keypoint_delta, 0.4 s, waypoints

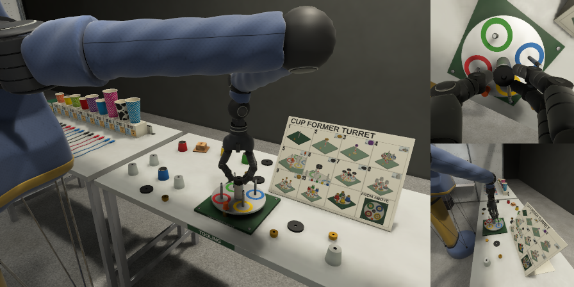R 76 578 1000, 0 100 -1, 99 0 -10, 29, tips 0 -26 177, 15 26 179, -15 25 178. Base. Camera 710, -1 40 91, 100 2 0

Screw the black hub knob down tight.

R501501502528500520472500481t500514495i500488496m500491497 B500500500
